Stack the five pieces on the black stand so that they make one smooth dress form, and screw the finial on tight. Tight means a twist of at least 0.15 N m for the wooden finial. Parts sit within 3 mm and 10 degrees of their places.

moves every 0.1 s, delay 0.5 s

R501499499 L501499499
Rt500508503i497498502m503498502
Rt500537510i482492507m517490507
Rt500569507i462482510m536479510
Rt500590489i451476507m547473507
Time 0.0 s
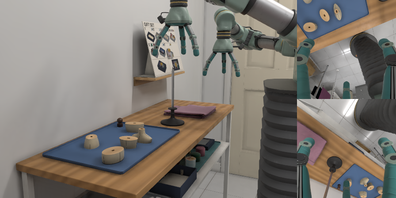C511 R583533588501600500468500405142t500418647i571541647m429541647e627495638 L527506516500600500533500594142t500582647i571459647m429459647e546462449

Rt500578476i456478502m542475502
Rt500545479i473486499m526484499
Ri493497500m506496500
Rt500505496i499499499m502499499
Rt500491506i492494491m504498492
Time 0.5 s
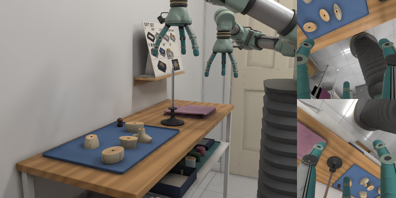C511 R583533588501600500468500405102t500453657i555534653m444532653e627495638 L527506516500600500533500594142t500582647i571459647m429459647e546462449

Rt500481511i495494474m507497475
Rt500476511i502497458m501500458
Rt500482507i506500465m495503464
Rt500485507i504504474m495505475
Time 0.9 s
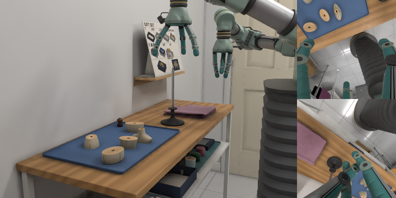C511 R583533588501600500468500405031t500528635i516514656m482510656e627495638 L527506516500600500533500594142t500582647i571459647m429459647e546462449

Rt500492503m497503492
Rt500494502i503502495m498502496
Rt500495501
Rt500497501i501501500 B502499496
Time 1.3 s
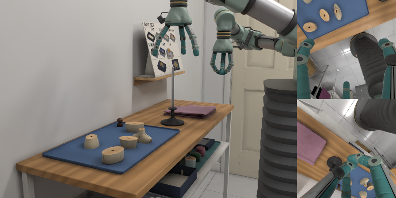C511 R583533588501600500468500405015t500517639i514506627m486505627e627495638 L527506516500600500533500594142t500582647i571459647m429459647e546462449

Rm500500499 B506498486
B513496471
B520494456
B526491443
